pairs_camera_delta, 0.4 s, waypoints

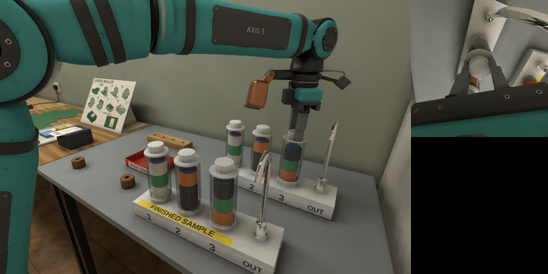R 244 -13 548, 1 93 37, -5 37 -93, 36. Camera 396, -1 -93 -37

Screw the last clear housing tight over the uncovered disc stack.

position x=+1 y=+1 z=-1 rotation rx=+0.4 ry=+54.3 rz=+21.8 grip=-10
